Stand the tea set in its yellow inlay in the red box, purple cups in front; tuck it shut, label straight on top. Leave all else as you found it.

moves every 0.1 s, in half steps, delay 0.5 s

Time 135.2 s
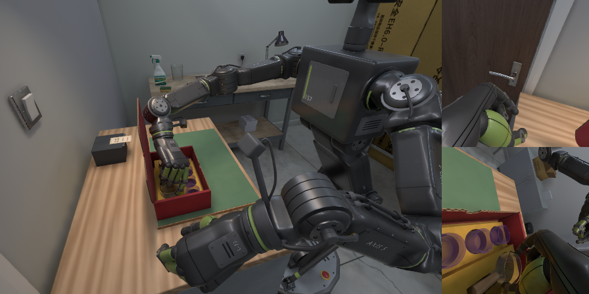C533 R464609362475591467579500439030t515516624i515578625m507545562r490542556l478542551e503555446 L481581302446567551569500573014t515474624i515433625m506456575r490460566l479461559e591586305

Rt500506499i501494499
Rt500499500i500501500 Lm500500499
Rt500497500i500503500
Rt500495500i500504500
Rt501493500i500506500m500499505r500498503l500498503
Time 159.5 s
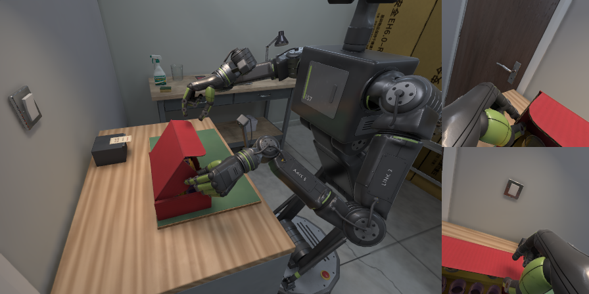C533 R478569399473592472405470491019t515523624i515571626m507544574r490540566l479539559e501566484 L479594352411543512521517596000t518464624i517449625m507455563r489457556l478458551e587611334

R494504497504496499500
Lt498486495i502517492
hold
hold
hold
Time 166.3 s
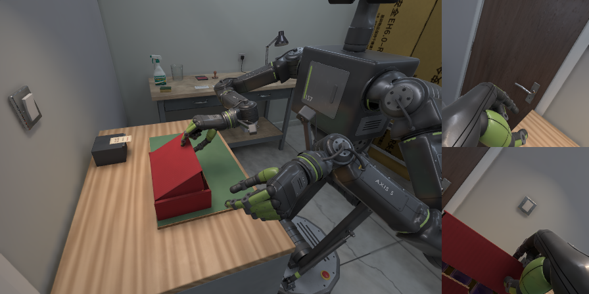C533 R475593392440577479427437475017t514524624i515570625m507544571r490541563l479540557e505577484 L506576322411544513523517596017t515475624i515431626m506457574r490460566l479461559e614594308

R509520505l501500499
R511520506501500496500m500500498r500501498l501500498
R509516505506500483500t501504499i501494499 L502498502
R507512505510500469500i501494499
R506508503511500465500e491482491
R506510503510500469500t500501500e491482491
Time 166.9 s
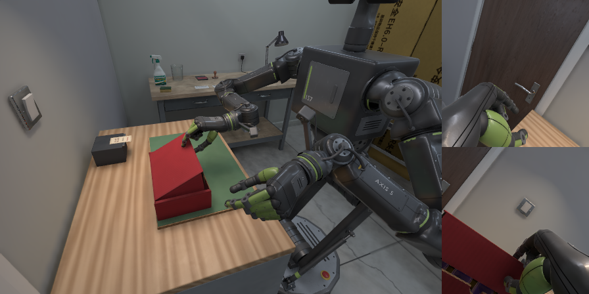C533 R476594392438575478429434476017t514525624i515570625m507544568r490541561l478540555e506579484 L505576322411544513523517596017t515475624i515431626m506457574r490460566l479461559e614594308

R508514503510500475500t500495501i499500500m499499508r500498508l500499507
R507520505506500485500
R507522505501500494500t500496501m500500506l500499505
R503520505i501498500
R501518504i501496500m500501501
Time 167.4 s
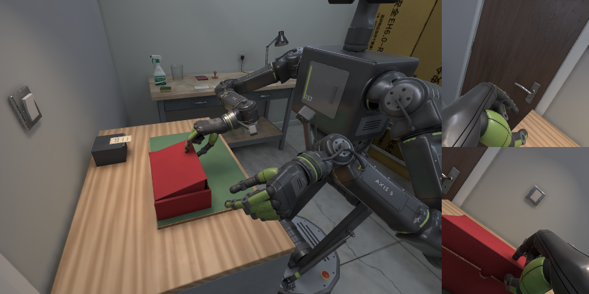C533 R478600393452586483418449472014t515528623i515570625m507544566r490542558l479540553e506578483 L505576322411544513523517596017t515475624i515431626m506457574r490460566l479461559e614594308

R501516504
R502512502i500495499
hold
Ri501494499
Ri501493499
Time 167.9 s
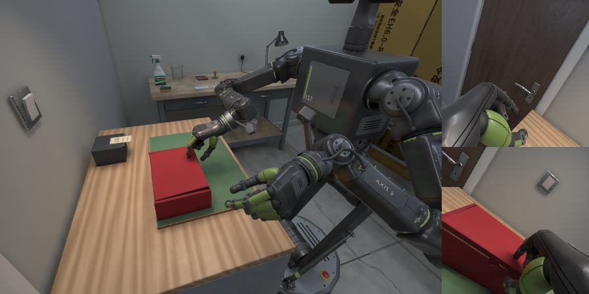C533 R480605394463592487413461470020t515523624i514573626m506543573r490540566l479539560e506578483 L506576322411544513522517596017t515475624i515431626m506457574r490460566l479461559e614594308

Ri501492499
hold
Ri501491499
hold
R503504505t500504500i501493500
R507498505i500494500
R507484509t500504500
R500468512500500500500t500503499i501493498
R479460521497500504500t501516496i502482495m500500498r500500498l500500498
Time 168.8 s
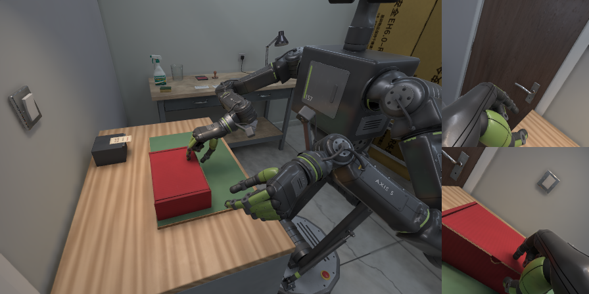C533 R480606394463592486413460470020t515523624i515573625m506543574r490540566l479539560e507579483 L506576322411544513522517596017t515475624i515431626m506457574r490460566l479461559e614594308

R451466535497500508500t503528490i505472490m500500497r500500497e494470540
R429476545497500510500t500502500i500498500m500500501r499500500l501500500
R416484551497502510500t499487504i498513504l500500502
R412490552497502510500r500500502
R412494552496500512500i497507502
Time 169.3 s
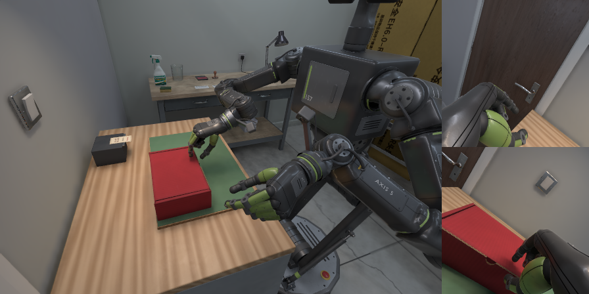C533 R480602395463592487413461470011t515529624i515566625m506543574r490540566l479539559e506578484 L505576322411544513523517596017t515475624i515431626m506457574r490460566l479461559e614594308

R414498553496500512500e510482542
R414498551496500512500
R412498550496500512500
R414502551496502512500
R414502551494502511500
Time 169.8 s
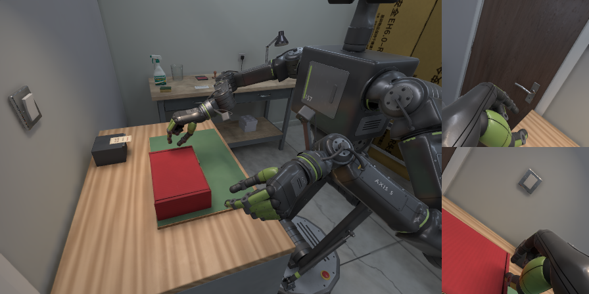C533 R461598406456589485416454472007t515531624i517564625m506543574r490540566l478539560e507572497 L505576322411544513523517596017t515475624i515431626m506457574r490460566l479461559e614594308

R416504549494500511500
R423506544497500510500
R434508535499500508500e495502489
R452508524499500508500e494502487
R474506512
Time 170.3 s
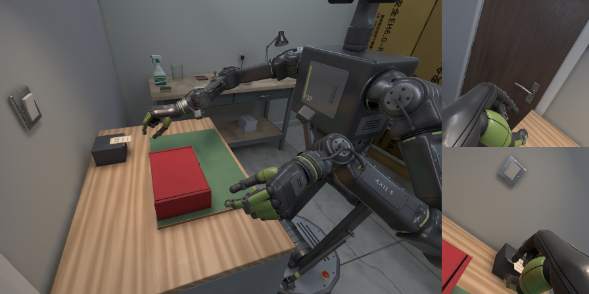C533 R433598421446582482422443474011t515528625i515566626m506543574r490540566l478539560e509569506 L505576322411545513523517596017t515475624i515431626m506457574r490460566l479461559e614594308

R489504507498502502500
hold
hold
hold
hold
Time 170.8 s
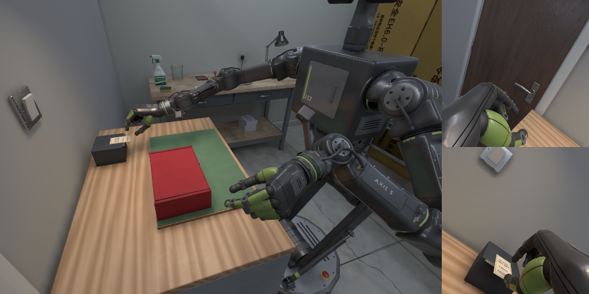C533 R414601430440578480426437476011t515528625i515566626m506543574r490540566l478539560e509570505 L505576322411545513523517596017t515475624i515431626m506457574r490460566l479461559e614594308

R502504498
R502512498
R500520498
R500522500
R496522499
R494516499
R490510497
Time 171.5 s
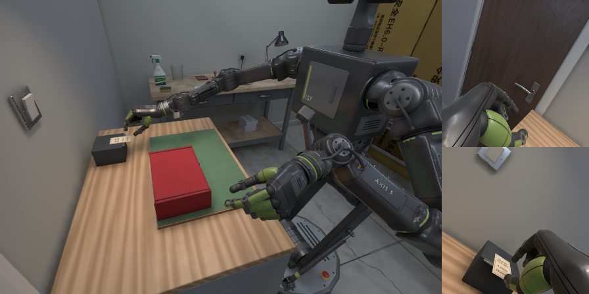C533 R413602430440577480426437477011t515528625i515566626m506543574r490540566l478539560e509571504 L505576322411544513523517596017t515475624i515431626m506457574r490460566l479461559e614594308

R489502494
R488498496
R490498499
hold
hold
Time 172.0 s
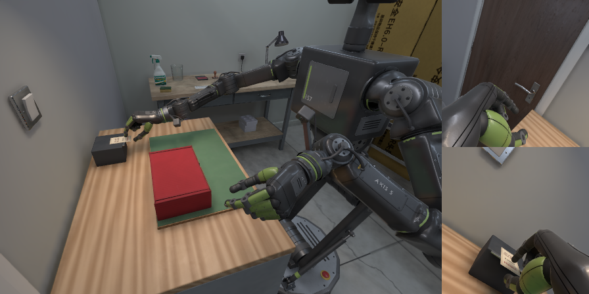C533 R412608430440577480426437477011t515528625i515566626m506543574r490540566l478539560e510575502 L505576322411544513522517596017t515475624i515431626m506457574r490460566l479461559e614594308

hold
R502494502t500506500i501494500
R500490500
R498486500t500506500i501493500
R498484500t499505500i500494500
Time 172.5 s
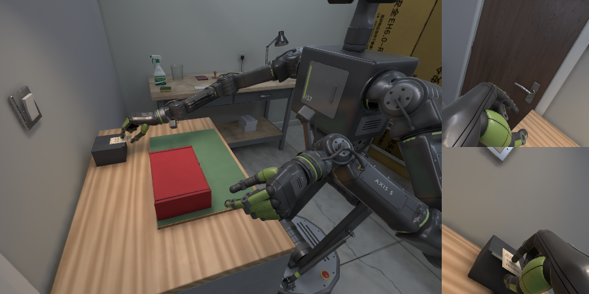C533 R409608428440577480426437477011t515528625i515566626m506543574r490540566l478539560e508575499 L505576322411544513523517596017t515475624i515431626m506457574r490460566l479461559e614594308

R498482500t499505500i500494500
R500484500t500505500i501493500
R502490502t501506499i501494499
R502494502t500502499i500497499
Rt501506498i501493498m500500499r500500499l501500499
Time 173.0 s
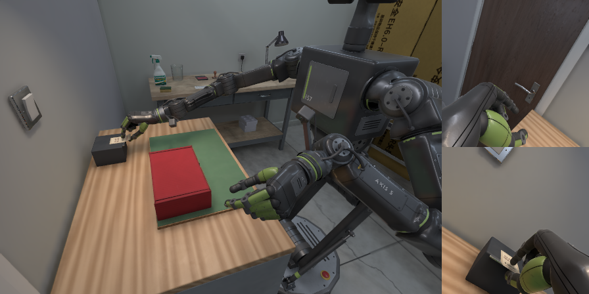C533 R409606428440577480426437477002t515534625i516559626m506543574r490540566l478539560e508574499 L505576322411544513523517596017t515475624i515431626m506457574r490460566l479461559e614594308

Rt501510496i502489496m500500497r500500497l501500497
Rt501512496i502488495
Rt501513496m500500497r500500497l501500497
R500496500t501512496i502489496m500500497r500500497l501500497
R500492500m500500497r500500497
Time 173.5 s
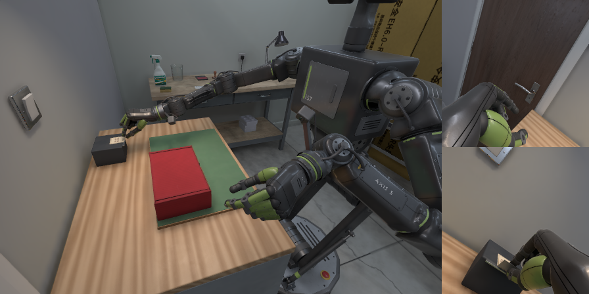C533 R408604428440577480426437477000t515539625i517553626m506543574r490540566l478539560e508573499 L505576322411544513523517596017t515475624i515431626m506457574r490460566l479461559e614594308

R498488500m500500497r500500497l500500498
R494480497500502500500m500500497r500500497l500500498
R492474497m500500497l500500498
R492468497498504500500e489478492
R492464499m500500497r499501498l500501499
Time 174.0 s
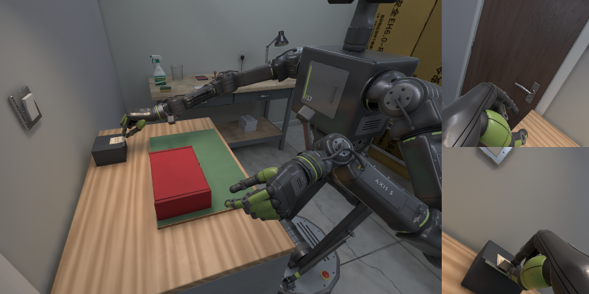C533 R408604428440577480426437477000t515541624i517551625m506543570r490540561l480539555e507572499 L505576322411544513523517596017t515475624i515431626m506457574r490460566l479461559e614594308

R494462499498504498500
R496462497496504497500
R510466487496504497500m500501499r500502499l500501499
R523472479498506498500
R539478469498506498500
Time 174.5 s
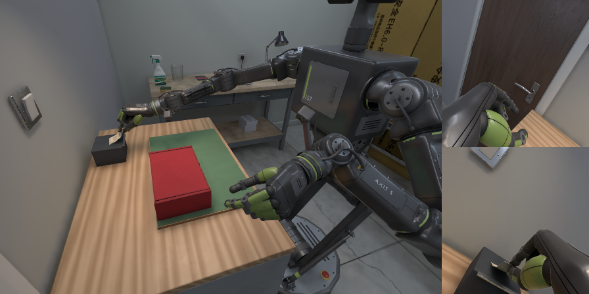C533 R406599428440577480426437479000t515541624i517551626m506544566r491540558l479539553e506569498 L505576322411545513522517596017t515475624i515431626m506457574r490460566l479461559e614594308

R550486459498504498500
R555490455498504498500e498504488
R557490455496504497500e496504485
R557492455498504498500e497506481
R557496455498504498500e497510477
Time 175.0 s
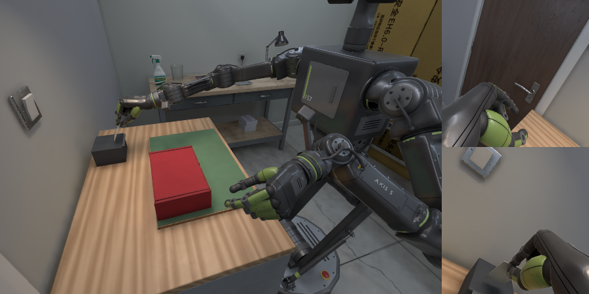C533 R408589424441578482423438484000t515541624i517551626m506544563r490542556l478541551e504565497 L505576322411544513523517596017t515475624i515431626m506457574r490460566l479461559e614594308

R557496455498504500500e496510473
R557500455498504500500
R557500455498502498500
R557498455498502498500
R557498455
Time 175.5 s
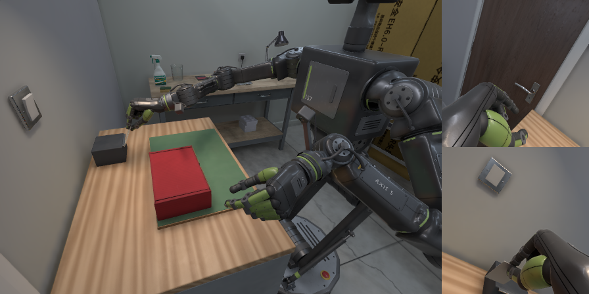C533 R423587412442579482421439488000t515541624i517551626m506545563r490542556l478541551e504566494 L505576322411544513522517596017t515475624i515431626m506457574r490460566l479461559e614594308

R557498455500502500500e497508461
R555500457498504498500e498506457
R556500457e498508455
R556500457498502498500e500510454
R556498457e503510450
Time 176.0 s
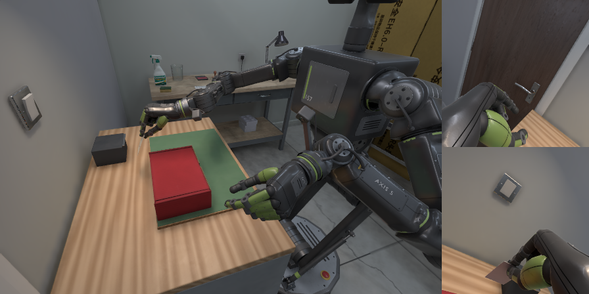C533 R439587399442580483420440491000t515541624i517551626m506545563r490542556l478541551e503570486 L505576322411544513522517596017t515475624i515431626m506457574r490460566l479461559e614594308

R554498459498504500500t502511496r500501499l500501500e505508448
R550500463
R536498473500502498500
R522498485
R509498495
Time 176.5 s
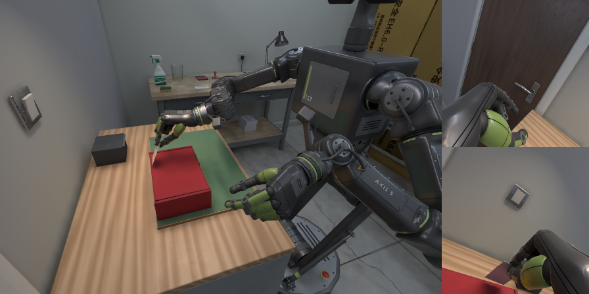C533 R454588387443580483419441494000t515541624i517551626m506545563r490542556l478541551e503573474 L505576322411544513522517596017t515475624i515431626m506457574r490460566l479461559e614594308

hold
hold
hold
hold
hold
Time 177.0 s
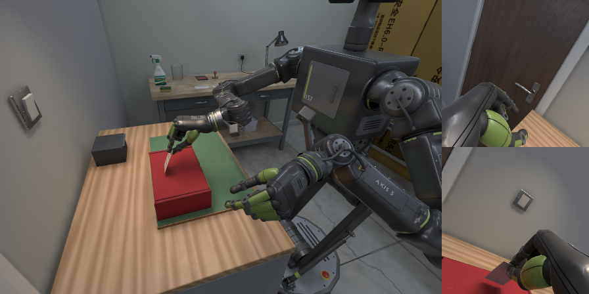C533 R464588379443581484419442496000t515541624i517551626m506545563r490543556l478542551e504575464 L506576322411544513522517596017t515475624i515431626m506457574r490460566l479461559e614594308

hold
R499496504
hold
R501498504
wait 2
R502504502501496506500
R504510503503494510500
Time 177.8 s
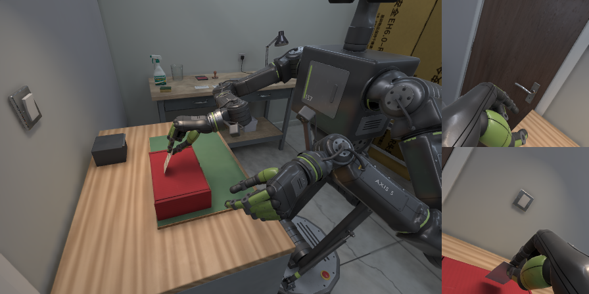C533 R464588379443581484419442496000t515541624i517551626m506545563r490543556l478542551e504575463 L505576322411544513523517596017t515475624i515431626m506457574r490460566l479461559e614594308

R504516503505492511500
R506518503505492509500
R509518505504494499500
R515514506504498488500t503510496
R515514506504500482500
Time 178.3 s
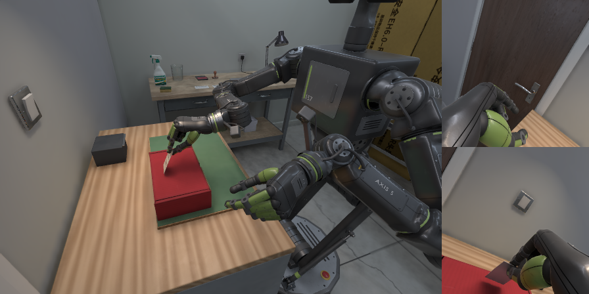C533 R464589379441579483421439494000t515541624i517551626m506545563r490543556l478542551e504575464 L506576322411544513523517596017t515475624i515431626m506457574r490460566l479461559e614594308

R513516506507500481500e499496496
R511518506507500481500e496494497
R507520505507500481500
R503520505507500477500
R502516502508500475500
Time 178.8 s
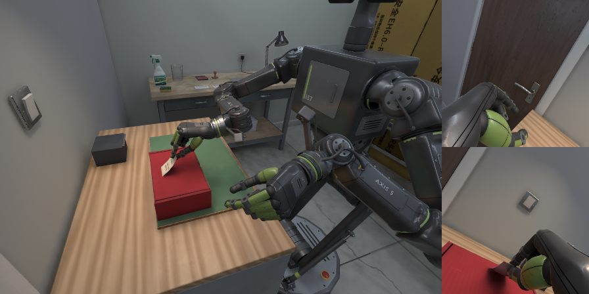C533 R466593379441579484421440488000t516541624i517551626m506545563r490543556l478542551e505577467 L505576322411544513523517596017t515475624i515431626m506457574r490460566l479461559e614594308

R500512502508500475500
R500508502507500479500
R500504502504500488500
hold
hold
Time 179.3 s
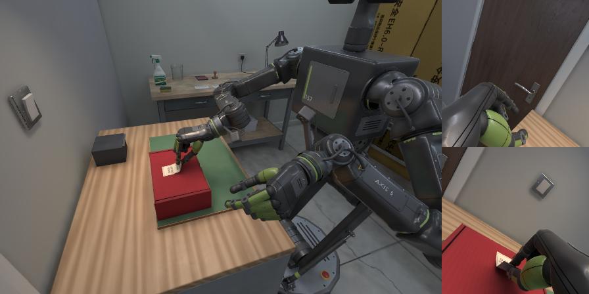C533 R469600380460591490410459484000t516540624i517551625m506545563r490543556l478542551e505576466 L505576322411544513523517596017t515475624i515431626m506457574r490460566l479461559e614594308

hold
Rt501505499i500494498
Rt501500500i500499500
Rt500498500i500502500
Rt500496500i500504500
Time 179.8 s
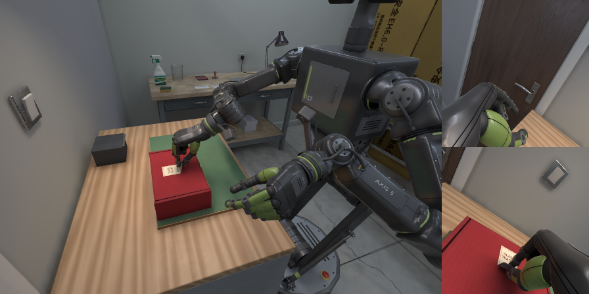C533 R469602380472596494406471482000t516541624i517551625m506545563r490543556l478542551e505575464 L506576322411544513523517596017t515475624i515431626m506457574r490460566l479461559e614594308

Rt500489500i498515500m500499503r500499502l500499501
Rt500474499i498525499m500499506r500497503l501498505
R500498502t501468499i499524500m500499504r500498506l500499503
Rt500468498m500498504r500499504l501498503
Rt500472498i500506500m500500506l501498503
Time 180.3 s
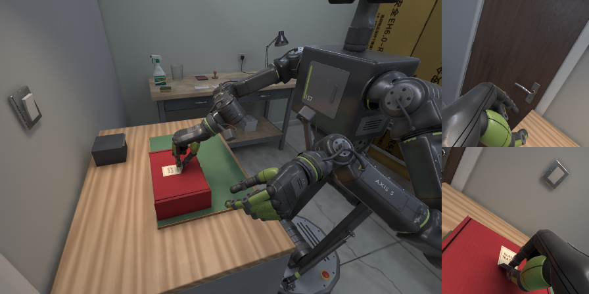C533 R469602380472596494406471482000t515539624i517552626m506545563r490543556l478542551e505576464 L506576322411544513523517596017t515475624i515431626m506457574r490460566l479461559e614594308

Rt500478498r500500502
R502506502503500494500t501485499r500500502l500500502
R498506502504500486500t500490499r500500502l500500502
R496506501505500477500t499493500r500500502
R494506501506500469500t499497500r500500502
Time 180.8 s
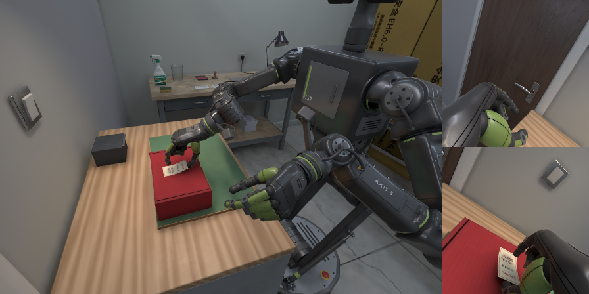C533 R468601380472596494406471483030t516516623i515579625m506543568r490540561l478540555e505575464 L505576322411544513523517596017t515475624i515431626m506457574r490460566l479461559e614594308

R492504499505500464500t500502500r500500502l500501501
R490502501505500464500t499509501m500500501e495476477
R496500501506498471500t499512502
R502502502503500482500t499510502
R506506503501500490500
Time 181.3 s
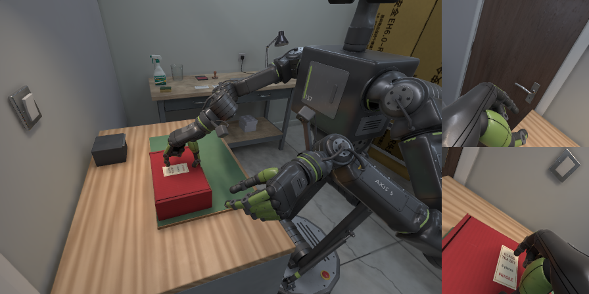C533 R468602380485599497403485482047t516500622i515580625m506543574r490540564l479538559e504574462 L505576322411544513522517596017t515475624i515431626m506457574r490460566l479461559e614594308

R509506505
R511508506i500498501
R511508506i500496501
R511506506i500494500
R511508506i500492500
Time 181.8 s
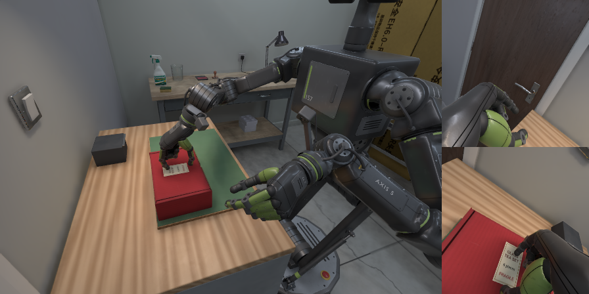C533 R467602380510599501402510482036t515512624i515582625m506543575r490540566l478539560e504569457 L506576322411544513522517596017t515475624i515431626m506457574r490460566l479461559e614594308

R511506506i501492500
R511506506i501493500
R511506506i501494500
R511504506
hold
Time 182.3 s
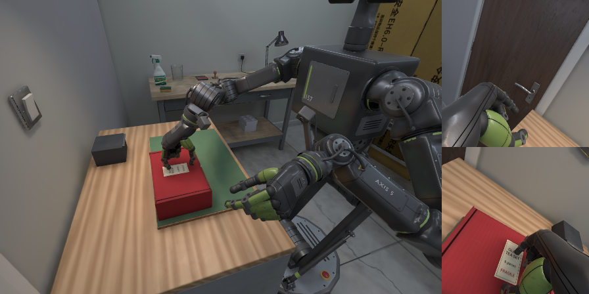C533 R469602380511599501402511481035t515513624i514583625m506543575r490540566l478539560e504570457 L505576322411544513523517596017t515475624i515431626m506457574r490460566l479461559e614594308

R508506503i501493500
hold
hold
R508498501i501492499
R506490499i501491499
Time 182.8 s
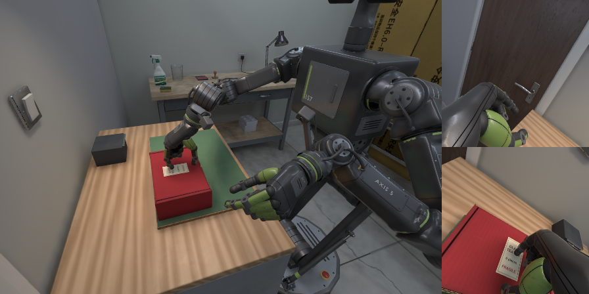C533 R470602381511599502402511481034t515513624i515582626m506543575r490540566l478539560e504570458 L505576322411544513523517596017t515475624i515431626m506457574r490460566l479461559e614594308

R496484497499494504500i500497499
R488482496497488510500i499504500
R478492497496484514500i499506501
R472502498496482518500
R478512501498486512500
R490516501499494506500
R498514502
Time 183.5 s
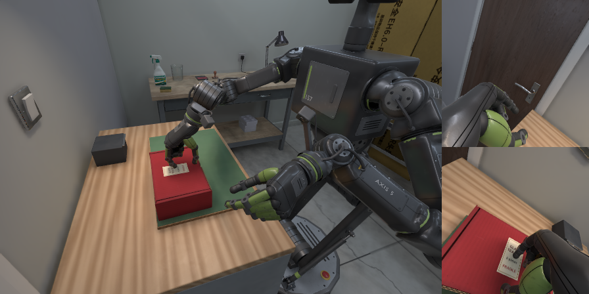C533 R471601380511599502403511480030t515513624i516574625m506543575r490540566l478539560e504570457 L506576322411544513523517596017t515475624i515431626m506457574r490460566l479461559e614594308

R502510502
R502504502
hold
R502504502
Ri501500500
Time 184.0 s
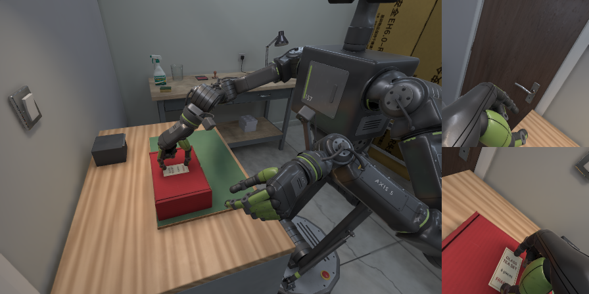C533 R465602379500600501405500468033t515513624i515580626m506543575r490540566l478539560e503570460 L505576322411544513523517596017t515475624i515431626m506457574r490460566l479461559e614594308

hold
Rt500500501
hold
R502498502t500501501
R503490505
R507470509497498504500
R510452518495498507500
R517442535494500515500e490486539
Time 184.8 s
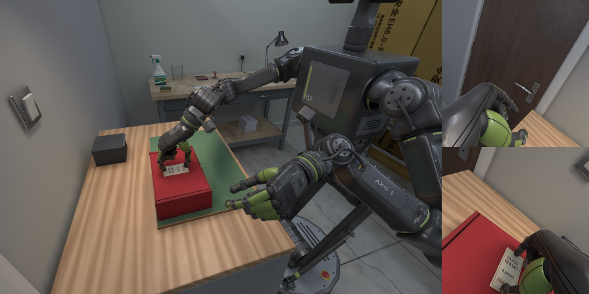C533 R465603379499600500405499468034t515513624i515580625m506543575r490540566l478539560e504571460 L506576322411544513523517596017t515475624i515431626m506457574r490460566l479461559e614594308

R524438548493498521500t500499499e490486557
R527442564491492523500
R530450575490488525500
R529458581490486525500
R525462578491486521500
